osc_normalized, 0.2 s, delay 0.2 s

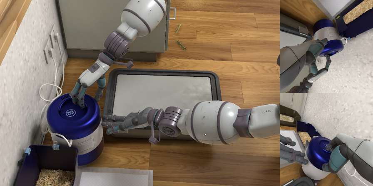R 840 -585 250, 26 6 -96, 96 -10 25, 53, tips 16 22 152, 29 93 155, 7 97 153. L 842 -462 316, 49 -76 42, -2 47 88, 35, tips 72 -128 91, 38 -177 119, 6 -191 125. Camera 1369 351 1396, -45 -53 -72, -76 65 -1

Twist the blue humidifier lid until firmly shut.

[-0.012, 0.015, -0.019, -0.003, 0.001, 0.012, 0.37, 0.009, 0.003, -0.004, 0.000, 0.000, 0.000, 0.008, 0.000, 0.000, 0.014, -0.032, 0.017, -0.038, -0.011, 0.012, 0.41, 0.000, 0.000, 0.000, 0.000, 0.000, 0.000, -0.001, -0.006, -0.009]
